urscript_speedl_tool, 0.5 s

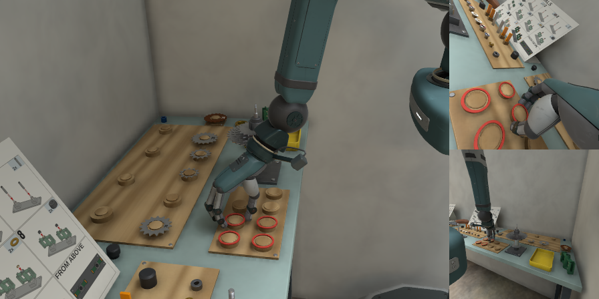R -6 515 741, -2 100 -1, -97 -2 -23, 37, tips 15 21 124, 24 72 125, 7 73 125. Base. Camera 533, -2 44 90, 100 5 0

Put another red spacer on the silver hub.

speedl(in_tool([-0.012, -0.006, -0.060, 0.00, 0.00, 0.02]), a=5)
rq_move(198)
set_thumb([0.000, 0.003, -0.001])
set_index([-0.001, -0.005, -0.001])
set_middle([0.000, -0.004, -0.001])
set_base([0.000, 0.000, 0.000])
